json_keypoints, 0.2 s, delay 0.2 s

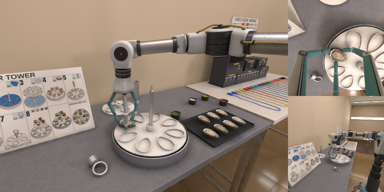R 650 50 890, 1 -1 -100, -89 -46 0, 54, tips 0 -32 199, 29 17 200, -29 17 200. Base. Camera 185 405 1253, 65 -65 -38, -70 -71 1
{"arm": {"points": [648.9, 51.4, 1009.5, 682.8, 67.2, 889.7, 617.7, 33.0, 889.4], "thumb": [0.0, -32.0, 198.7], "index": [29.1, 17.2, 199.5], "middle": [-29.3, 16.7, 199.8]}, "base": [0.0, 0.0, 0.000]}

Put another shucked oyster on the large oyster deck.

{"arm": {"points": [649.3, 49.9, 1024.3, 685.0, 66.6, 904.5, 616.3, 30.6, 904.1], "thumb": [0.0, -34.2, 199.5], "index": [30.5, 17.3, 199.5], "middle": [-30.6, 17.9, 199.8]}, "base": [0.0, -0.1, 0.000]}
